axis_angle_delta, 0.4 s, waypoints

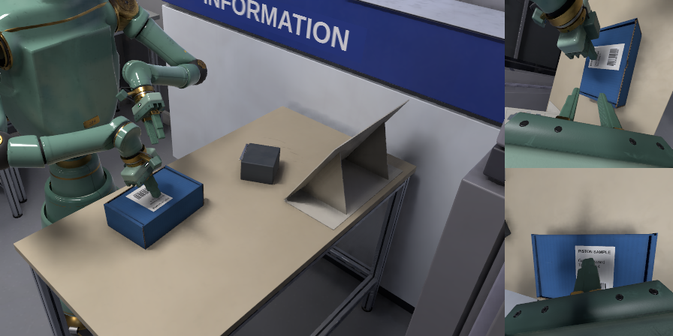R 510 -79 109, 23 22 -95, 22 -96 -17, 0. L 416 32 202, 67 -33 -67, -71 1 -71, 34. Base. Camera 1329 -790 961, -46 67 -58, 81 59 3

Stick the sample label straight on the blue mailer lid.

right position: -1.9 -0.4 -0.2; rotation: -0.51 -0.40 -0.76 16.7; gripper: 0.0
left position: 0.0 0.0 0.0; rotation: 0.28 0.75 0.60 0.1
base: 0.0 0.0 0.0
